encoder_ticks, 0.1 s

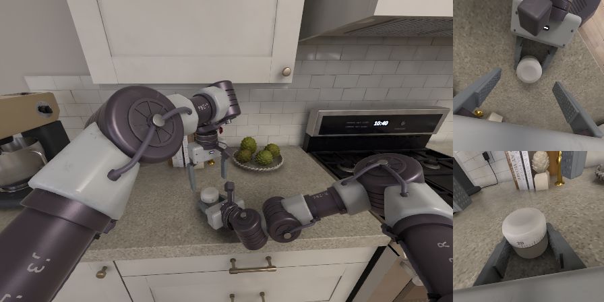R joints 99 26 -123 117 6 -55 -73, 620 30 937, 82 49 -31, 51 -86 0, 61. L joints 123 -14 -141 42 -76 64 170, 614 25 1026, 0 0 -100, -52 86 0, 104. Torso joints 616. Camera 148 -6 1359, 90 -5 -44, -5 -100 0
3178,2341,647,3376,2112,1426,1217,61,3450,1888,443,2527,1185,2779,3984,104,616

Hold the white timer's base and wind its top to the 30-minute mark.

3176,2341,645,3375,2118,1426,1212,51,3429,1915,501,2561,1187,2706,4009,73,617
